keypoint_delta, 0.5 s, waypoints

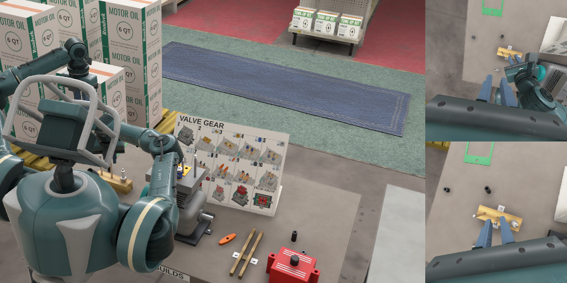R -322 1037 1471, -4 93 37, 99 0 12, 18. L -404 823 1476, 0 100 1, 92 0 -39, 18. Base. Camera 1165, 3 54 84, 100 -5 0

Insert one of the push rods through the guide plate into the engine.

R500500500518500503483500498 L500500500 B500500500
